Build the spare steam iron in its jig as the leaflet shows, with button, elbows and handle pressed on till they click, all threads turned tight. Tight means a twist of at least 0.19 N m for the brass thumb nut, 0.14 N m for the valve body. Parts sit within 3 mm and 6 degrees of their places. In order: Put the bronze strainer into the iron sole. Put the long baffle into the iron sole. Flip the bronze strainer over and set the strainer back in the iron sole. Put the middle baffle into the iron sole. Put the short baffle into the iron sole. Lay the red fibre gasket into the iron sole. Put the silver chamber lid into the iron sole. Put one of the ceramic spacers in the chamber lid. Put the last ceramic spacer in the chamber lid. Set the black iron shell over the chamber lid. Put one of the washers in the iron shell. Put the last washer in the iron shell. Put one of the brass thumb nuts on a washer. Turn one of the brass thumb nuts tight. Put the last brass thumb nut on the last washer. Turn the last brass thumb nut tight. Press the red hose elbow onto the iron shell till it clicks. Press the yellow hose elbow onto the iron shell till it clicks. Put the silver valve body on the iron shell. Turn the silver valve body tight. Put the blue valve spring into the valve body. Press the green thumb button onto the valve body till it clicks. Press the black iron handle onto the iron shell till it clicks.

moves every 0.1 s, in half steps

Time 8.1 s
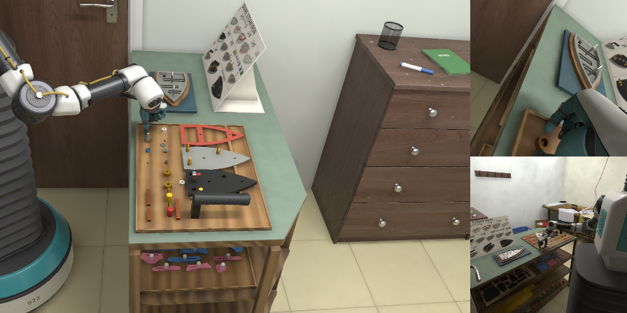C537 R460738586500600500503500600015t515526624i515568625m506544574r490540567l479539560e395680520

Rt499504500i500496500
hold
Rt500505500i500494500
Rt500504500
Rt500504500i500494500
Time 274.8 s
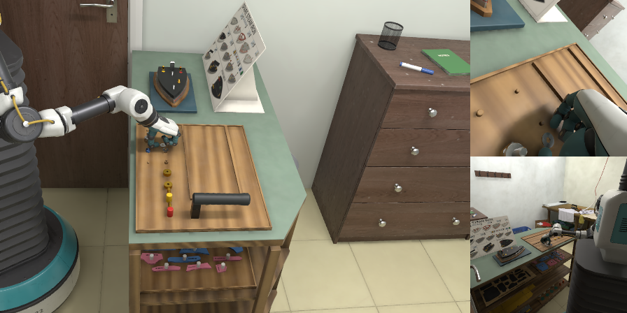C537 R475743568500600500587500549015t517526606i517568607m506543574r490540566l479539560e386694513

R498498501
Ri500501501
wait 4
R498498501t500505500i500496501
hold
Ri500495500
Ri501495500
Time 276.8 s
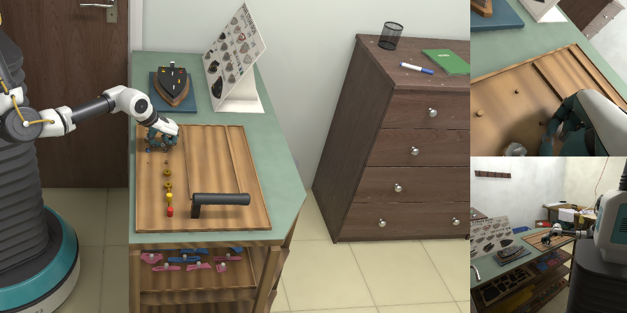C537 R475743568500600500587500549005t518532607i518560608m506543570r490540562l479539556e386694513

hold
hold
R498492501
R498486501
R500480503
R498478501
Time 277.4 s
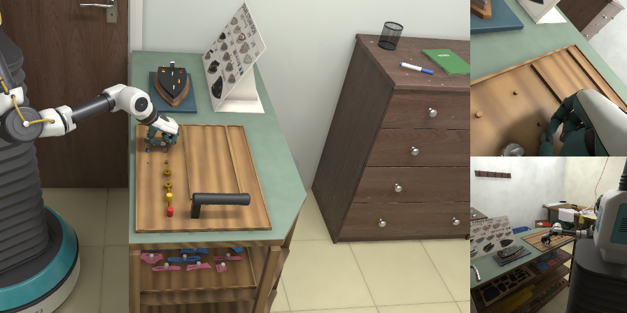C537 R475741568500600499587500549005t518532607i518560608m506543568r490541561l478540555e387693512

R498474501
R498470501
R501454502
R500436500
R498420501
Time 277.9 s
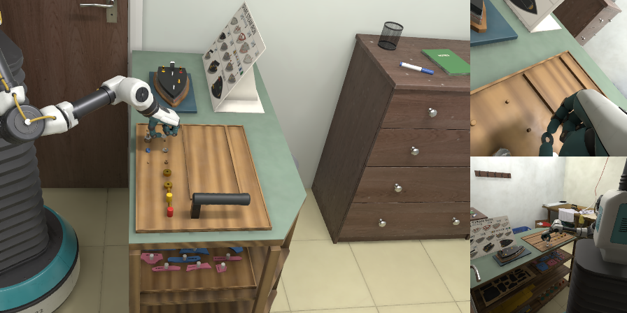C537 R475734568500600499587500549005t518532607i518560608m506543568r490541561l478540555e390689508

R497416503
R499418508501498502500
R500428518501496502500
R500446537500492500500
R498466557500488500500
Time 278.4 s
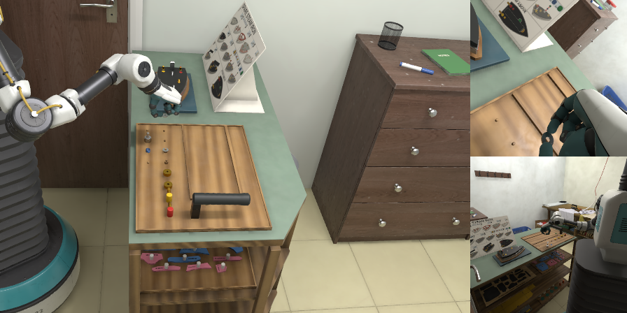C537 R475714571500600500586500551005t518532607i518560608m506543568r490541561l478540555e397683504

R500484574500486500500
R501494584500484500500
R500498587500482500500
R500498587500482500500
R499496585500482500500
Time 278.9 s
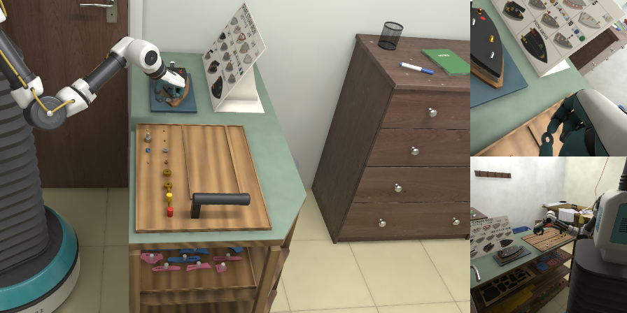C537 R475713591499600500578501562005t518532607i518560608m506543568r490541561l478540555e397694532

R497496586500482500500
R497496586502482499500
R499496585500484497500
R499496585500484497500
R499496585500482500500
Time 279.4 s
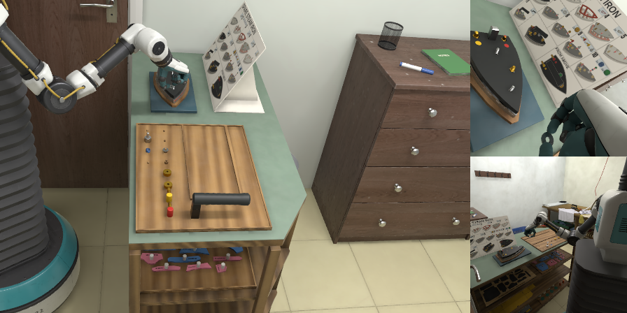C537 R476713612500600500568500573005t518532607i518560608m506543568r490541561l478540555e397694557

R498496584500482500500
R498496584500482500500
R498498584502484499500
R498502578502484499500
R496512564502488499500
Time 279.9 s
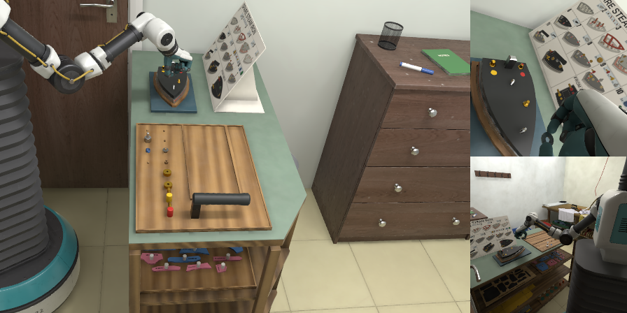C537 R476713633499600500556500583005t518532607i518560608m506543568r490541561l478540555e399688575

R496522545500490500500
R498526523
R499520508
R497510500
Rt499502499i501496498r500500499
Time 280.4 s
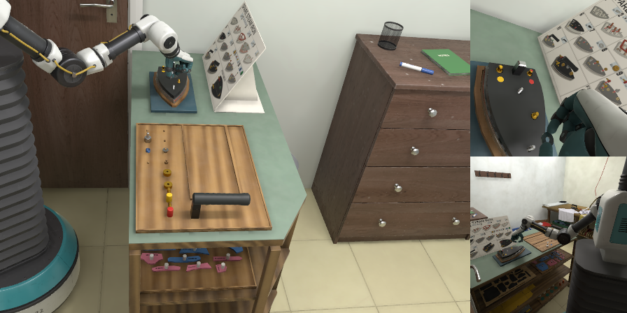C537 R476719639499600500552501585005t518532607i518560608m506543568r490541561l478540555e398686579

hold
hold
hold
hold
hold
R496496498
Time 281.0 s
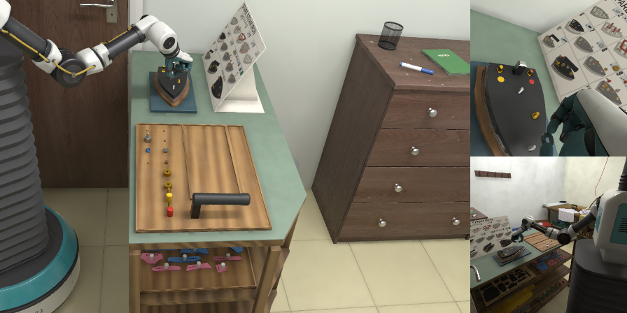C537 R476719639499600500552500585005t517532607i518560608m506543568r490541560l478540555e398686579

hold
hold
hold
R499508498
R499522498
R497530497
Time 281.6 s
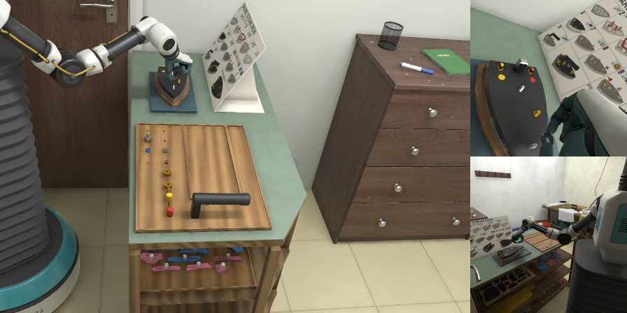C537 R476721639499600500552500585005t517532607i518560608m506543568r490541560l478540555e398687578

R497530497500500497500
R499520498
R497510500
hold
R496498501
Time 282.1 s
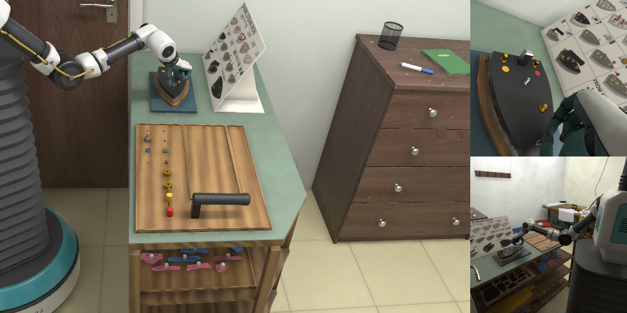C537 R476726639500600500552500585005t517532607i518560608m506543568r490541560l478540555e397688577

hold
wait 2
R497498500
R497502500501500502500
R497504500
R497504500
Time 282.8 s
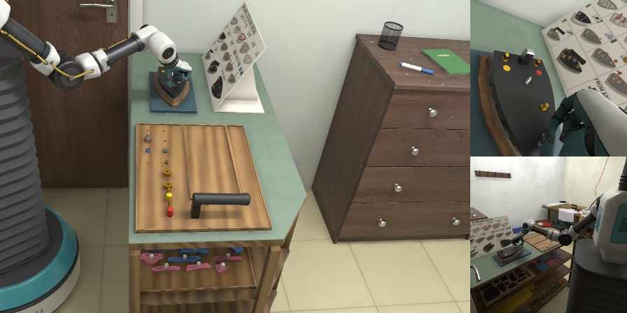C537 R476727639499600501552500585005t517532607i518560608m506543568r490541560l478540555e397688577

R497502500
R497500500
R498498501
hold
R497496503
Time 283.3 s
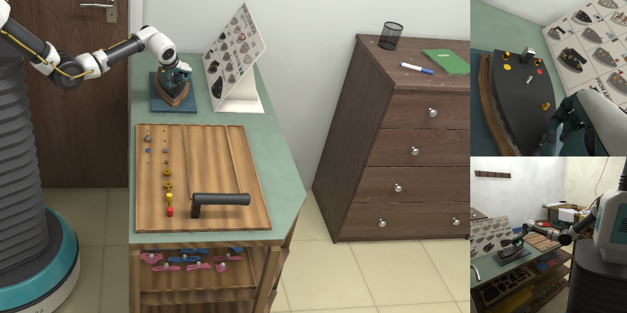C537 R476728639499600501552500585005t517532607i518560608m506543568r490541560l478540555e397688577

R494496502t501502498
R494496500
hold
R497498497
hold
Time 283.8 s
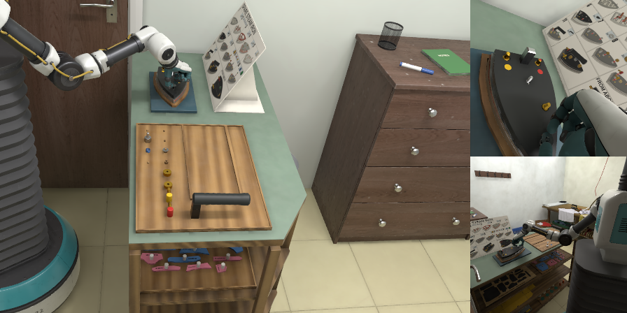C537 R476728639499600501552500585005t518532607i518560608m506543568r490541560l478540555e397688577

R499498498
R500496500
R500498503
R497498503
R496502501
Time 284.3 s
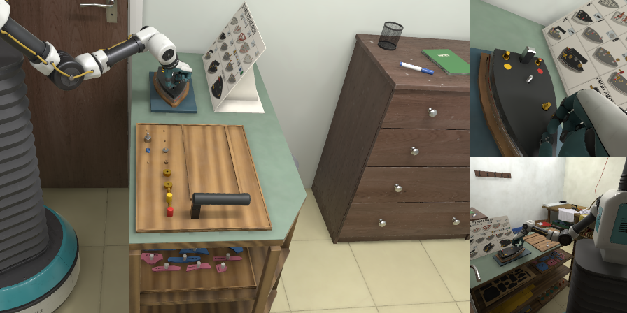C537 R476728639499600501552500585005t518532607i518560608m506543568r490541560l478540555e397688577

R496504498
R497506500
R497508500
R497508500
R497508500
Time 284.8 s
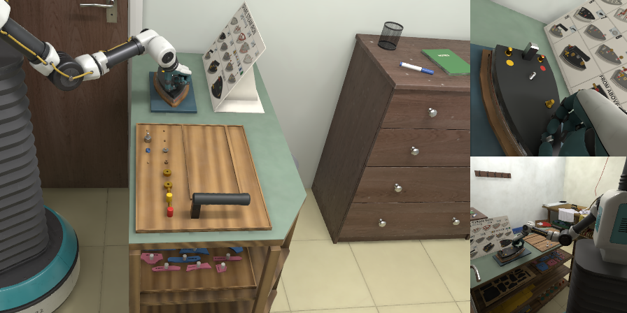C537 R476731639499600501552500585005t518532607i518560608m506543568r490541560l478540555e397688577

R497504500
hold
R497496500
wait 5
Rt500501499i500498499
Rt500500499i500499500
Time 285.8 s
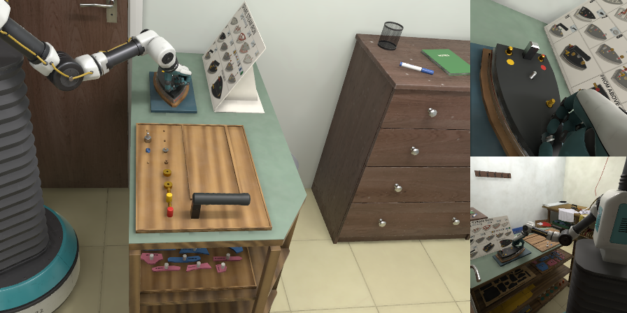C537 R476731639499600501552500585005t518532607i518560608m506543568r490541560l478540555e397688577

Rt500498500i500502500
Rt500495500i500505500
Rt499494501i499508500m500500502r500500501l500500501
Rt499497500m500500504r500500502l500500502
Rm500500504r500499504
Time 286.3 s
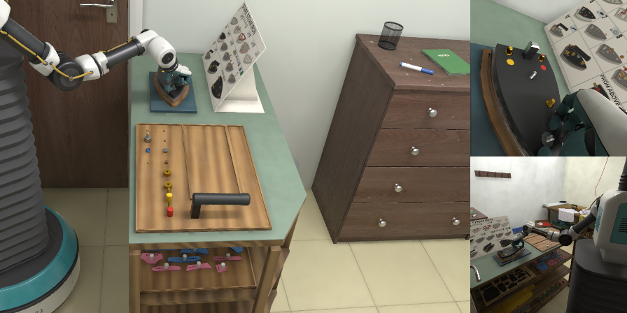C537 R476731639499600501552500585014t518526607i518566608m506543569r490541561l478540555e397688577

Rm500500503l500500502
Rm500500502r500500502
Rr500500502l500500502
Rm500500501
Rl501500501
Rl501499501
R497494500
R497480500
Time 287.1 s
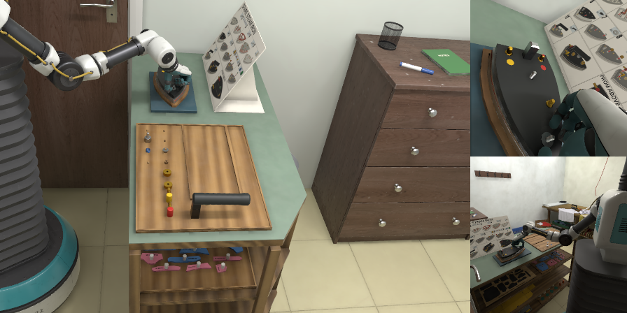C537 R476731639499600501552500585014t517526607i517568608m506543574r490540566l479539559e397688577

R497460500
R497430500
R498410494498496501500
R500418469498486501500
R501442439498476501500
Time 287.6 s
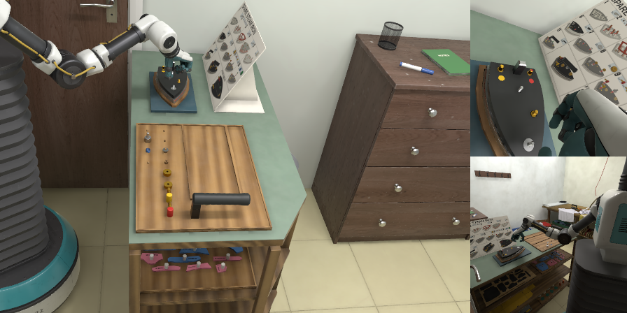C537 R476716637499600500549500587015t517526607i517568608m506543574r490540566l479539559e399687576

R500472411500466500500
R501488394500460500500
R502496385500456500500
R501496384500454500500
R499496385500456500500
